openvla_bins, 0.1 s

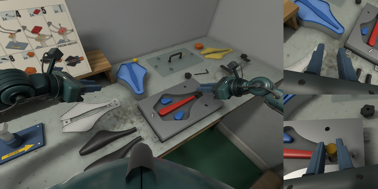R 271 -31 614, -59 -4 81, 71 -50 49, 21. L -163 -31 468, 53 -7 84, 76 47 -44, 25. Base. Head 0 47. Camera 1331, 0 -68 -73

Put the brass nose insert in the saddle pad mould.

128 130 128 128 128 128 0 128 128 128 128 128 128 58 128 128 128 128 128
